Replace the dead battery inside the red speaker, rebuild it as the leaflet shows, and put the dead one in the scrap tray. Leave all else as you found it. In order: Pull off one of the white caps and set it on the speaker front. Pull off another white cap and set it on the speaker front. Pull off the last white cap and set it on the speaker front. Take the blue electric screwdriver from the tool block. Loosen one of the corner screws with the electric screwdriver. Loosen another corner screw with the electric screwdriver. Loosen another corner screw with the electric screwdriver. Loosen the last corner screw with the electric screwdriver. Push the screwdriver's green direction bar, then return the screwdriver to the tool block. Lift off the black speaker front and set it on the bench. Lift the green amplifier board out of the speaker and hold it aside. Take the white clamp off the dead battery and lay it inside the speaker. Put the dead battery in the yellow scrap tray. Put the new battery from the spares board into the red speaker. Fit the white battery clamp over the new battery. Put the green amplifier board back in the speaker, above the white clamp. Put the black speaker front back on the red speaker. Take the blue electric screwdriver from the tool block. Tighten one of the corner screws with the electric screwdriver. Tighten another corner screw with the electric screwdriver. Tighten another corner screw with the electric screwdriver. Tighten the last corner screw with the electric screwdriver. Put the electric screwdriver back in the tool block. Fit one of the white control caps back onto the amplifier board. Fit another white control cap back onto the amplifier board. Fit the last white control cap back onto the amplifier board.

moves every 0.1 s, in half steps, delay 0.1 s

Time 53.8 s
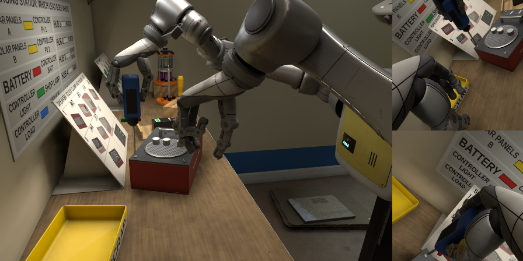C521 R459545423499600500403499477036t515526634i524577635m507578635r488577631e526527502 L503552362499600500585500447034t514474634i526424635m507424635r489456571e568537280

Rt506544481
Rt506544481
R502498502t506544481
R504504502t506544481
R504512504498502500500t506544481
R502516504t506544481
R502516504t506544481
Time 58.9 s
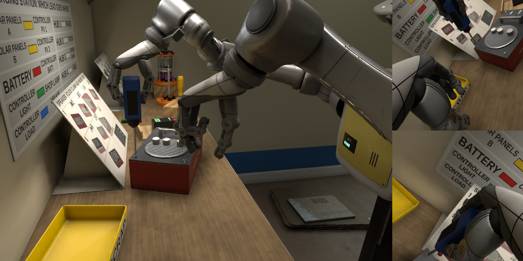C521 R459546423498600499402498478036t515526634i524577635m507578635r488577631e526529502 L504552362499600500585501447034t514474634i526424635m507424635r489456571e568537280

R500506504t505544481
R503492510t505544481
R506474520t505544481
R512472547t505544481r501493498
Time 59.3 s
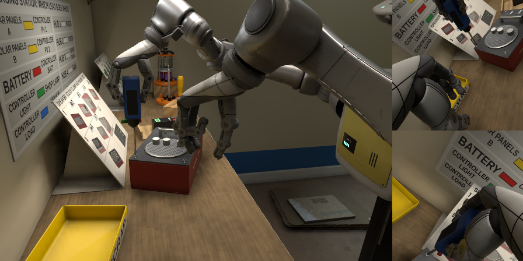C521 R459546424499600499402499478036t515526634i524577635m507578635r488577631e526528503 L503552362499600500585500447034t514474634i526424635m507424635r489456571e568537280

R518480577t505544481
R520492599t505544481e530502576 L504496504500500500500
R520494603t505544481e536502579
R520494601t505544481e538508575
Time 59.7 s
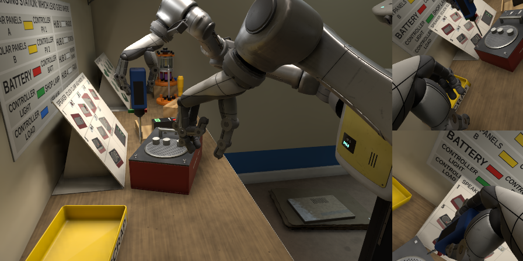C521 R463542443498600499402498478036t515526634i524577635m507578635r488577631e533528519 L503552362499600500585500447034t514474634i526424635m507424635r489456571e568537280

R520494599t505544481e540506569
R520494599t505544481e546502569
R520494599t505544481
R520494597t505544481
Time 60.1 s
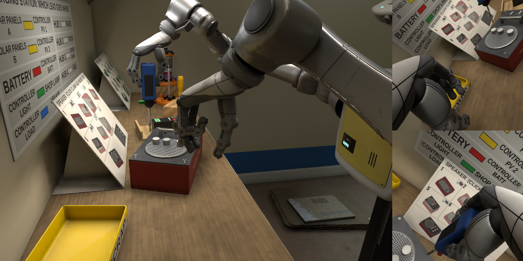C521 R467542464498600499402498478036t515526634i524577635m507578635r488577631e543529535 L503552362500600500585500447034t514474634i526424635m507424635r489456571e568537280

R517498593t505544481
R514506569t505544481
R509518539t506544481
R505516516t506544481
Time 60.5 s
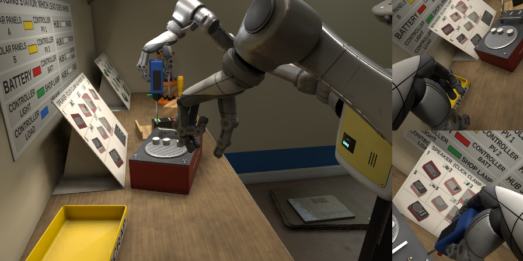C521 R469543478498600499402498478036t515526634i524577635m507578635r488577631e551530544 L503552363499600500585500447034t514474634i526424635m507424635r489456571e568537280

R502504504t506544481
Rt506544481
R504496500t506544481
Rt506544481
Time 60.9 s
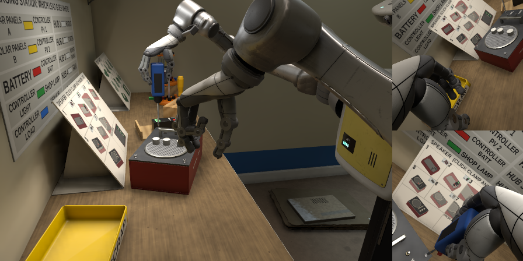C521 R469545480499600499402498478036t515526634i524577635m507578635r488577631e552531545 L503552362500600500585500447034t514474634i526424635m507424635r489456571e568537280

R504504498t506544481
R504510498502498502500t506544481
R504516498t506544481
R502516500t506544481
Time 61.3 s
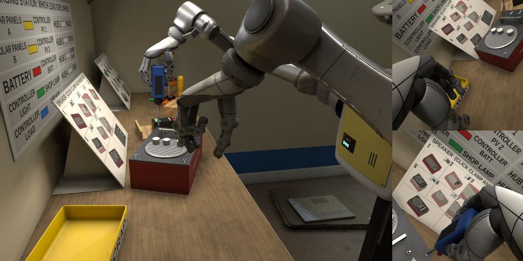C521 R469547479498600500403498477036t515526634i524577635m507578635r488577631e552532545 L503552362500600500585500447034t514474634i526424635m507424635r489456571e568537280

R502516500t506544481
R500518500500500498500t506544481
Rt506544481r500494499
Rt506544481
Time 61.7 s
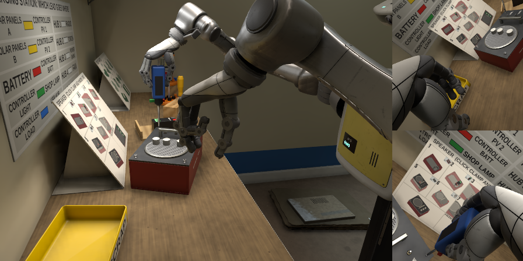C521 R470547479497600500403497477036t515526634i524577635m507578635r488577631e552532545 L504552362499600500585500447034t514474634i526424635m507424635r489456571e568537280

Rt506544481 L500500502
Rt506544481
Rt506544481
Rt505544481
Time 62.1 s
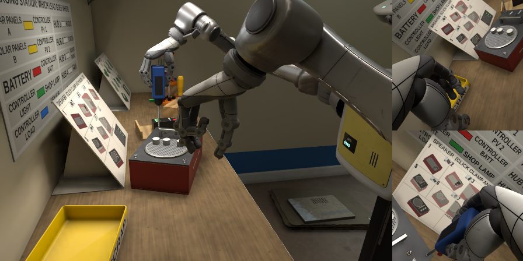C521 R470547479497600500403497477036t515526634i524577635m507578635r488577631e552532545 L504552362499600500585500447034t514474634i526424635m507424635r489456571e568537280

R500520502t505544481
Rt505544481
Rt505544481
Rt505544481
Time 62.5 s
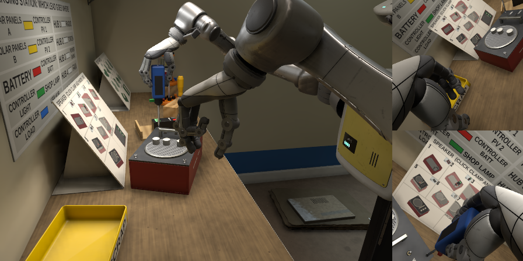C521 R470547479497600500403497477036t515526634i524577635m507578635r488577631e552532545 L504552362499600500585500447034t514474634i526424635m507424635r489456571e568537280

Rt505544481
Rt505544481
Rt505544481
Rt505544481
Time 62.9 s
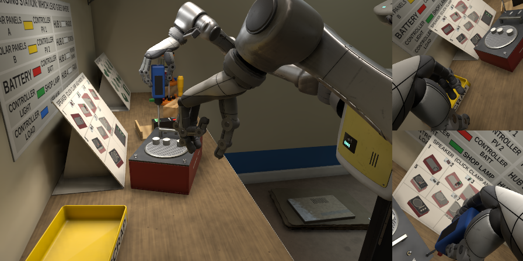C521 R470547479497600500403497477036t515526634i524577635m507578635r488577631e552532545 L504552362499600500585500447034t514474634i526424635m507424635r489456571e568537280

Rt505544481
R500522504t505544481
Rt505544481
R500522504t505544481
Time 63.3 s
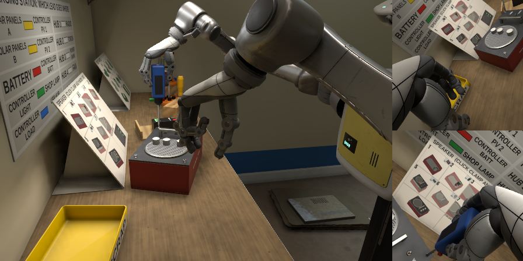C521 R470547479497600500403497477036t515526634i524577635m507578635r488577631e552532545 L504552362499600500585500447034t514474634i526424635m507424635r489456571e568537280

Rt505544481
R500520504t505544481
Rt505544481
Rt505544481
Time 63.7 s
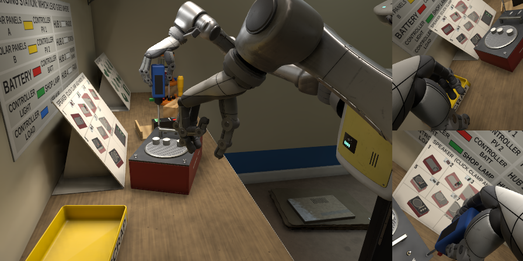C521 R470546479497600500403497477036t515526634i524577635m507578635r488577631e552532545 L504552362499600500585500447034t514474634i526424635m507424635r489456571e568537280

R500520502t505544481
Rt505544481
Rt505544481
Rt505544481
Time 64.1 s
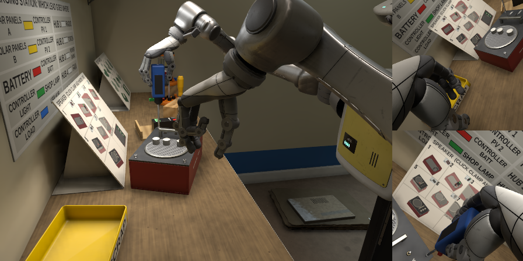C521 R469546479497600500403497477036t515526634i524577635m507578635r488577631e552532545 L504552362499600500585500447034t514474634i526424635m507424635r489456571e568537280

Rt505544481
Rt505544481
Rt505544481
Rt505544481
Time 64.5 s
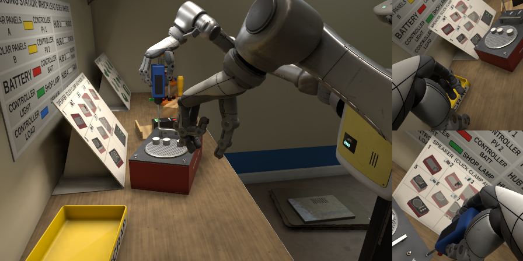C521 R470546479497600500403497477036t515526634i524577635m507578635r488577631e552532545 L504552362499600500585500447034t514474634i526424635m507424635r489456571e568537280

Rt505544481
Rt505544481
Rt505544481
Rt505544481
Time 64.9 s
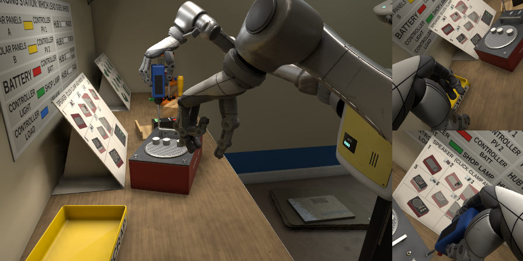C521 R470546479497600500403497477036t515526634i524577635m507578635r488577631e552532545 L504552362499600500585500447034t514474634i526424635m507424635r489456571e568537280

Rt505544481
Rt505544481
Rt505544481
Rt505544481
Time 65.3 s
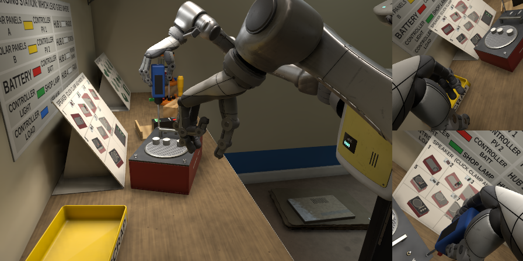C521 R470546479497600500403497477036t515526634i524577635m507578635r488577631e552532545 L504552362499600500585500447034t514474634i526424635m507424635r489456571e568537280

Rt505544481
Rt505544481
Rt505544481
Rt505544481
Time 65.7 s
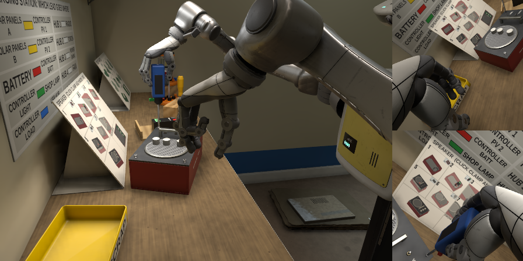C521 R470546479497600500403497477036t515526634i524577635m507578635r488577631e552532545 L504552362499600500585500447034t514474634i526424635m507424635r489456571e568537280

Rt505544481
Rt505544481
Rt505544481
Rt505544481
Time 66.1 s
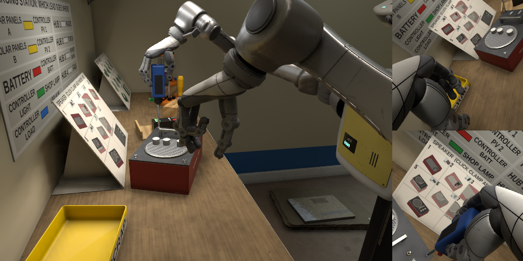C521 R470546479497600500403497477036t515526634i524577635m507578635r488577631e552532545 L504552362499600500585500447034t514474634i526424635m507424635r489456571e568537280

Rt505544481
Rt505544481
Rt505544481
Rt505544481
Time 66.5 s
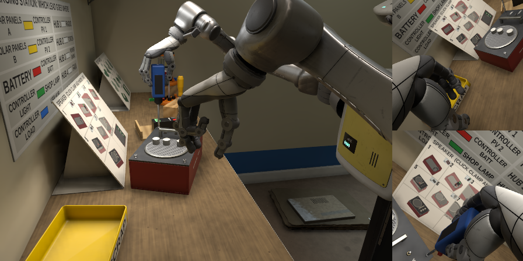C521 R470546479497600500403497477036t515526634i524577635m507578635r488577631e552532545 L504552362499600500585500447034t514474634i526424635m507424635r489456571e568537280

Rt505544481
Rt505544481
Rt505544481
Rt505544481
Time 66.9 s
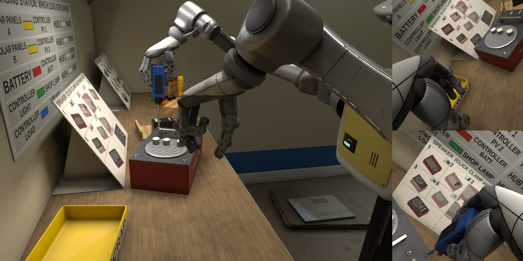C521 R470546479497600500403497477036t515526634i524577635m507578635r488577631e552532545 L504552362499600500585500447034t514474634i526424635m507424635r489456571e568537280

Rt505544481
Rt505544481
Rt505544481
Rt505544481
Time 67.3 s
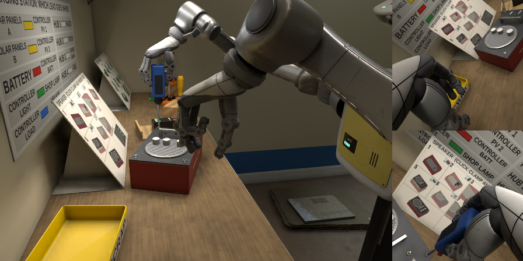C521 R470546479497600500403497477036t515526634i524577635m507578635r488577631e552532545 L504552362499600500585500447034t514474634i526424635m507424635r489456571e568537280

Rt505544481
Rt505544481
Rt505544481
Rt505544481
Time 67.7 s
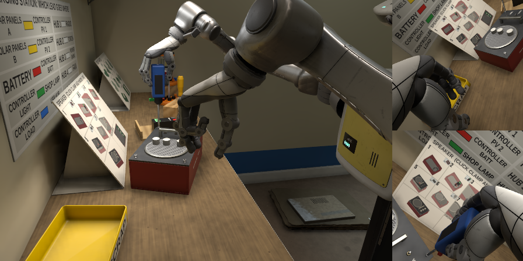C521 R470546479497600500403497477036t515526634i524577635m507578635r488577631e552532545 L504552362499600500585500447034t514474634i526424635m507424635r489456571e568537280

Rt505544481
Rt505544481
Rt505544481
Rt505544481
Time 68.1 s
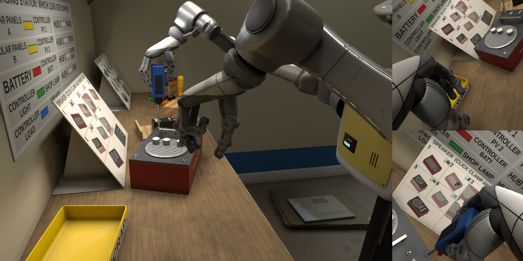C521 R470546479497600500403497477036t515526634i524577635m507578635r488577631e552532545 L504552362499600500585500447034t514474634i526424635m507424635r489456571e568537280

Rt505544481
Rt505544481
Rt505544481
Rt505544481
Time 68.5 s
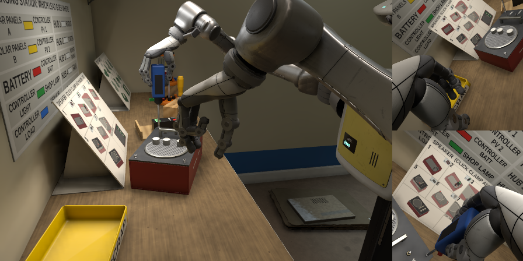C521 R470546479497600500403497477036t515526634i524577635m507578635r488577631e552532545 L504552362499600500585500447034t514474634i526424635m507424635r489456571e568537280

Rt505544481
Rt505544481
Rt505544481
Rt505544481
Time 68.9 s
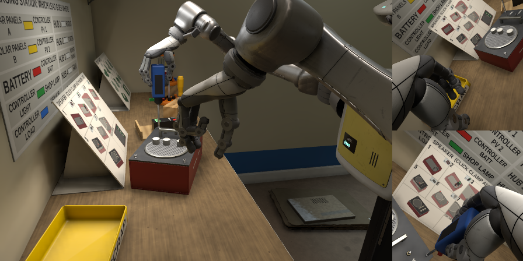C521 R470546479497600500403497477036t515526634i524577635m507578635r488577631e552532545 L504552362499600500585500447034t514474634i526424635m507424635r489456571e568537280

Rt505544481
Rt505544481
Rt505544481
Rt505544481
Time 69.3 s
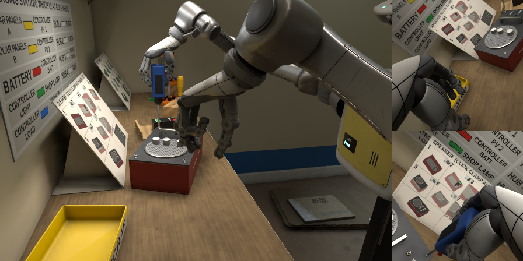C521 R470546479497600500403497477036t515526634i524577635m507578635r488577631e552532545 L504552362499600500585500447034t514474634i526424635m507424635r489456571e568537280

R500516504t505544481 L497496510502498498500t500503500i500497500m500498500
R500508504t505544481 L490494527506494494500
R502494502t505544481 L485492537509492491500t499504500i500496500m500496500
R504474498t505544481 L485490541509492489500t499503500
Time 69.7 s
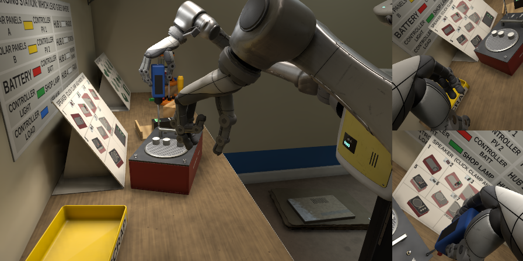C521 R469546479499600500403499477036t515526634i524577635m507578635r488577631e552532545 L501551368504600505587498450042t514478634i526420635m507420635r489456571e564537283

R512458479496502500500t505544481r501493498 L489488539509490489500t499503500i500497500m500497500
R528454454488508499500t505544481 L493488539509490491500t499504500i499496500m500496500
R539462433484512497500t505544481e484484481 L493488537509490493500m500497500
R542470422482514495500t505544481e482488479 L489490537511492491500t499504500i500496500m500495500
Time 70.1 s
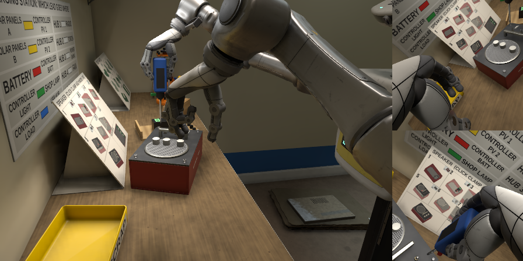C521 R475538468500600491401498484036t515526634i524577635m507578635r488577631e550528542 L499548377511599512590495457050t513482634i525416635m507416635r489456571e557536289

R542476422480514496500t505544481e480492478 L487490537511492491500t500502500i500498500m500498500
R540478425480512496500t505544481e480494478 L487492539509490491500t499505500i500495500m500495500
R535480435484510497500t505544481 L487490539509490491500t500502500i500498500m500498500
R530484449488508497500t505544481 L489490539509490491500t499505500i500495500m500495500
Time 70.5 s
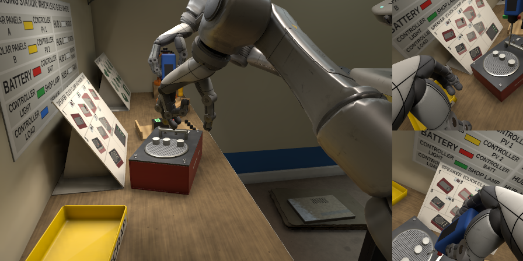C521 R483534453501597478400499493036t515526634i524577635m507578635r488577631e546526537 L496547386518596520592491462058t513486634i525412635m507412635r489456571e550536295

R519490466492506499500t505544481 L489490539509492491500t500502500i500498500m500498500
R509492485t505544481 L489490539511492491500t499505500i500495500m500496500
R504496498498500500500t505544481 L489490539511490491500t500502500i500498500m500499500
Rt506544481 L489490539509490491500t499505500i500496500m500496500
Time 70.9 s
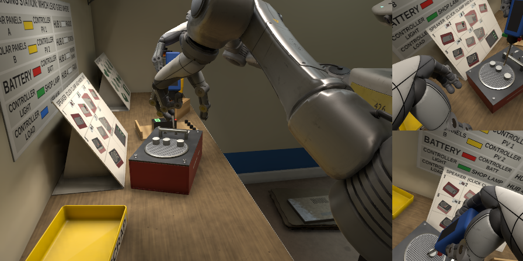C521 R484533450501597475400499495036t515526634i524577635m507578635r488577631e545526536 L493545393523593528594487467066t512490634i525408635m507408635r489456571e545536302

Rt506544481 L489490539509490491500t500502500i500498500m500498500
Rt506544481 L489490539511490491500t499505500i500495500m500495500
Rt506544481 L489492537511492491500t500502500i500498500m500498500
Rt506544481 L489490537509492491500t499505500i500496500m500495500
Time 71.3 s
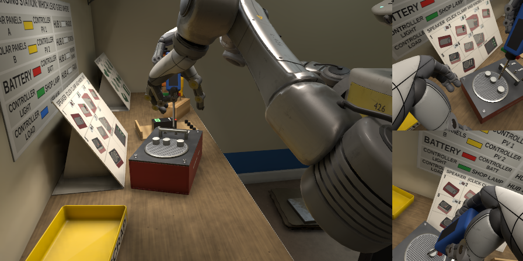C521 R484533450501597475400499495036t515526634i524577635m507578635r488577631e545526536 L490543402527589536594482472075t511494634i526403635m507404635r489456571e541536308

Rt506544481 L489490537509490491500t500502500i500498500m500497500
Rt506544481r500494499 L489490539509490491500t499505500i500495500m500495500
Rt506544481 L489492539509490491500t500502500i500498500m500498500e486496527
Rt506544481 L491492537511490489500t499505500i500495500m500495500
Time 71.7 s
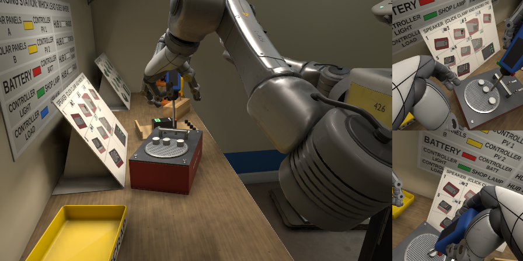C521 R484533450501597475400499495036t515526634i524577635m507578635r488577632e545526536 L487541412531584545595476478084t510499634i526399635m507399635r489456571e537534315

Rt506544481r501493498 L491492537511490491500t500503500i500497500m500497500
Rt506544481 L493494537509490491500t499505500i500495500m500495500
Rt506544481 L495498543509492491500t500502500i500497500m500497500
Rt506544481 L496502552507494493500t499505500i500495500m500495500
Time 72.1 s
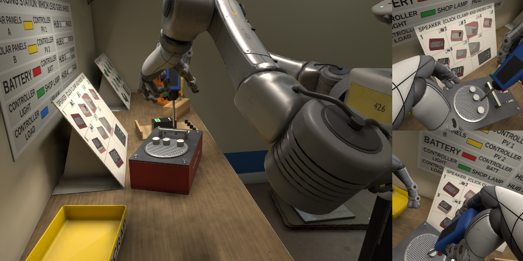C521 R484533450501597475400499495036t515526634i524577635m507578635r488577631e545526536 L485540420534578552594471482094t510504634i526393635m507394635r489456571e534535321

Rt506544481 L499508564506494496500t499506499i500494499m500493500
Rt506544481 L504516578
Rt506544481 L508518578
Rt506544481 L509516563
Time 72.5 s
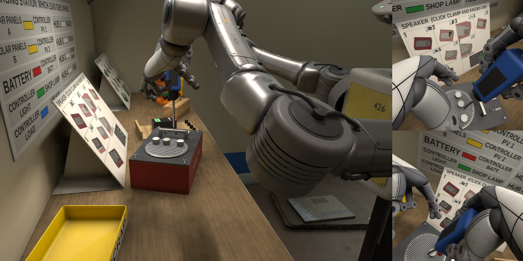C521 R484533450501597475400499495036t515526634i524577635m507578635r488577631e545526536 L485543436535576554594469483104t509510633i526388635m507387635r489456571e530536332

Rt506544481 L507510538
Rt506544481 L505504514
Rt506544481
Rt506544481
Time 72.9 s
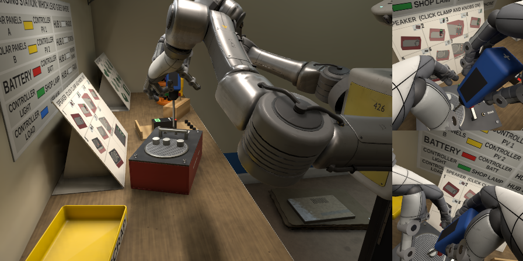C521 R484533450501597475400499495036t515526634i524577635m507578635r488577631e545526536 L486545441534576555594469484104t509510633i526388634m507387635r489456571e529536336

Rt506544481
Rt506544481
R504496498t506544481
R504494496t506544481
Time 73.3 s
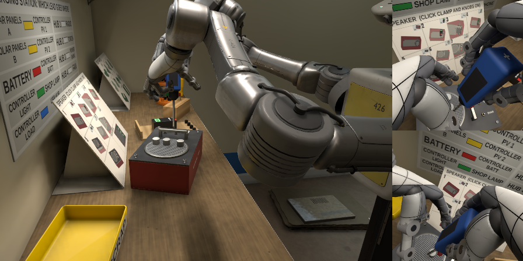C521 R484533450501597475400499495036t515526634i524577635m507578635r488577631e545526536 L486545441534576555594469484104t509510633i526388634m507387635r489456571e529536336

R504494494t506544481
Rt506544481
Rt506544481
Rt506544481
Rt506544481
Rt506544481 L510498499
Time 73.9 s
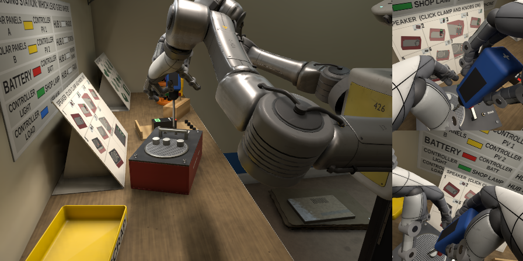C521 R484533449501597475400499495036t515526634i524577635m507578635r488577631e545526536 L486545441534576555594469484104t509510633i526388634m507387635r489456571e529536336

Rt506544481 L518496499
Rt506544481 L524496498
Rt506544481 L526498498
Rt506544481 L526498498
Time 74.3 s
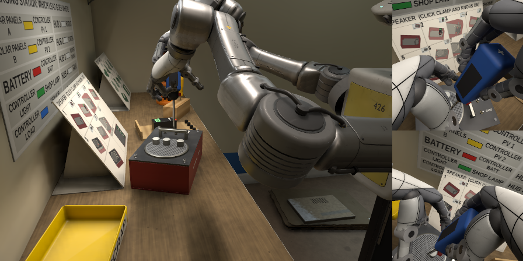C521 R484533449501597475400499495036t515526634i524577635m507578635r488577631e545526536 L489545442534576555594470484104t509510633i526386634m507387635r489456571e529537334

Rt506544481 L524498498i500503501
Rt506544481 L516498499
Rt506544481 L506498500i500504502
Rt506544481 L492498499502502500500
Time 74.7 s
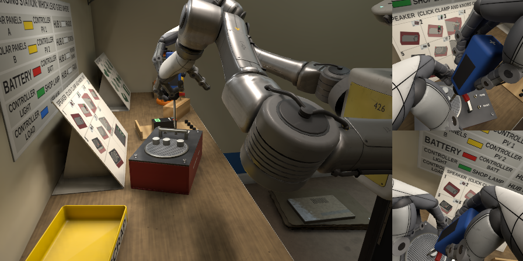C521 R484533449501597475400500495036t515526634i524577635m507578635r488577631e545525536 L492545442534576555594470484104t509510633i526384634m507387635r489456571e530537334

Rt506544481 L478498498i499506502
Rt506544481r500494499 L470498496
Rt506544481 L472498496i500499500
Rt506544481 L484498497
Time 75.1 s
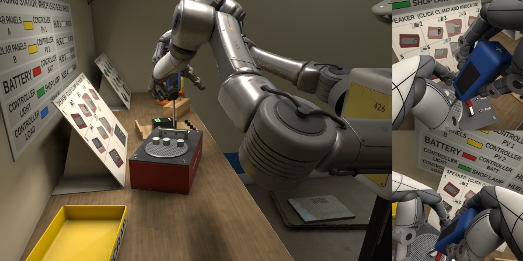C521 R484533449501597475400499495036t515526634i524577635m507578635r488577631e544526536 L487545441535576555594469483104t509510633i525390636m507387635r489456571e529537336

Rt506544481
Rt506544481r501493498 L504498498
Rt506544481
Rt506544481
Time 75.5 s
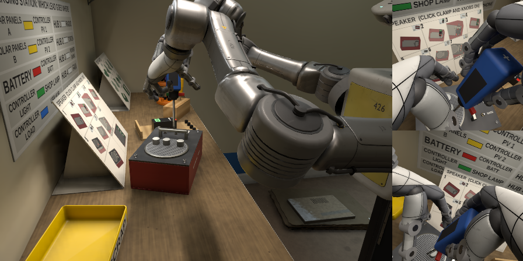C521 R484533449501597475400499495036t515526634i524577635m507578635r488577631e545526536 L486545441535576555594470483104t509510633i526388635m507387635r489456571e529537336

Rt506544481
Rt506544481 L503496486
Rt506544481 L505490461
R503496512t506544481 L505488441500502502500t500499500m500501500
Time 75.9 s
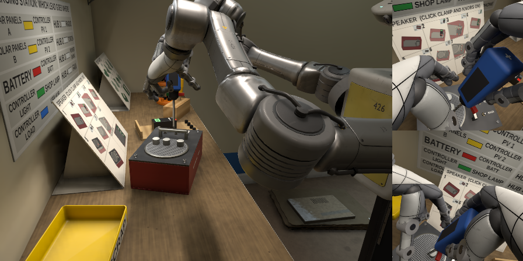C521 R484533450501597474400499495036t515526634i524577635m507578635r488577631e545526536 L486544438535576555594470483104t509510633i526388635m507387635r489456571e530537333

R501498538502504500500t506544481 L505492433498506502500
R499500568504506500500t506544481 L504496452496514504500t500497501i500503501m500503500
R497500589506508500500t506544481 L503500482495524508500t500494501m500502500
R496500599506508500500t506544481 L500504504493530511500t500483503i500507502m500507501r500500498
